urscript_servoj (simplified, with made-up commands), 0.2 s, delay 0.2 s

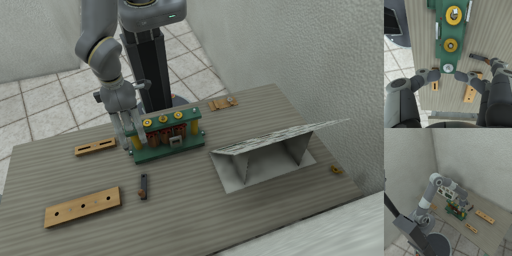R joints 10 36 -21 112 9 42 -47, 506 -231 222, -1 -1 -100, 99 -12 -1, 28, tips 0 -28 158, 30 102 173, 0 24 160, -30 99 174. Torso joints 878. Base. Camera 976 -217 781, -50 25 -83, 45 89 0
servoj([0.1673, 0.6253, -0.3685, 1.9542, 0.1622, 0.7263, -0.8263])
rq_move(208)
set_thumb([0.000, -0.028, 0.158])
set_index([0.030, 0.102, 0.173])
set_middle([0.000, 0.024, 0.160])
set_ring([-0.030, 0.099, 0.174])
set_torso([0.878])
set_base([0.000, 0.000, 0.0000])

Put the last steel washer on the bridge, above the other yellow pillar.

servoj([0.0214, 0.4955, -0.3414, 2.0908, 0.0910, 0.7006, -0.7931])
rq_move(206)
set_thumb([0.000, -0.027, 0.158])
set_index([0.030, 0.124, 0.158])
set_middle([0.000, 0.025, 0.160])
set_ring([-0.030, 0.124, 0.157])
set_base([0.000, 0.000, -0.0002])
